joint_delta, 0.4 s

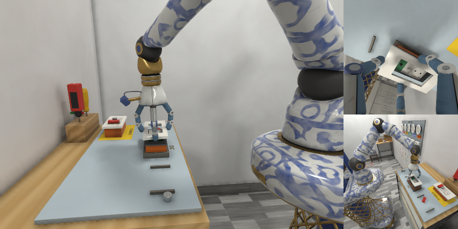R joints -24 45 -59 104 41 58 40, 480 -151 94, -6 -4 -100, -2 -100 5, 83, tips 0 -47 146, 44 25 147, -44 25 147. Torso joints 511. Base. Camera 495 409 302, -12 -96 -27, -99 12 1

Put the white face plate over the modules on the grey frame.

R507518511493503496503485t500512498i478492496m521491497 B500500500
